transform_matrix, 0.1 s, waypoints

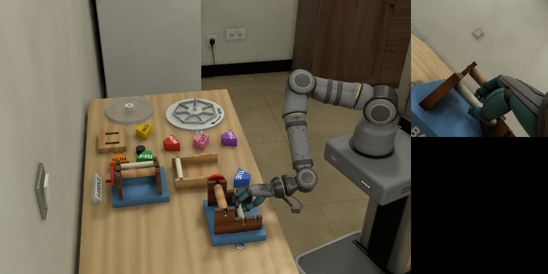R 580 12 838, 64 -21 -74, 71 -23 67, 14, tips 13 25 104, 20 52 105, 6 51 105. Base. Camera 1210 994 1887, -38 -73 -56, -89 46 0
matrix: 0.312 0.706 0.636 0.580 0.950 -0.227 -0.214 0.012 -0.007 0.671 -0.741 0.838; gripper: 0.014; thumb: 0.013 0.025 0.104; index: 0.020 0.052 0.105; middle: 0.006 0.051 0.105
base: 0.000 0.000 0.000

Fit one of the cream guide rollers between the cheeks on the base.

matrix: 0.312 0.709 0.633 0.580 0.950 -0.222 -0.219 0.012 -0.015 0.670 -0.743 0.837; gripper: 0.000; thumb: 0.013 0.028 0.104; index: 0.020 0.050 0.105; middle: 0.005 0.050 0.106
base: -0.001 0.001 0.000
